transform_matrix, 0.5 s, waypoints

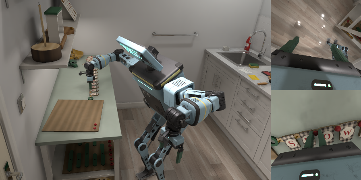R 345 -584 22, -1 -1 -100, -40 -92 1, 16. L 427 580 213, 0 0 -100, 0 -100 0, 110. Base. Camera 1034 1158 977, -50 -73 -47, -84 55 4
right matrix: 0.917 -0.398 -0.006 0.345 -0.398 -0.917 -0.014 -0.584 0.000 0.015 -1.000 0.022; gripper: 0.016
left matrix: 1.000 0.001 0.001 0.427 0.001 -1.000 -0.001 0.580 0.001 0.001 -1.000 0.213; gripper: 0.110
base: 0.000 0.000 0.000

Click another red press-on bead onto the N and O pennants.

right matrix: 0.918 -0.398 -0.013 0.344 -0.398 -0.917 -0.010 -0.584 -0.008 0.014 -1.000 0.027; gripper: 0.000
left matrix: 1.000 0.001 0.000 0.428 0.001 -1.000 0.000 0.579 0.000 0.000 -1.000 0.214
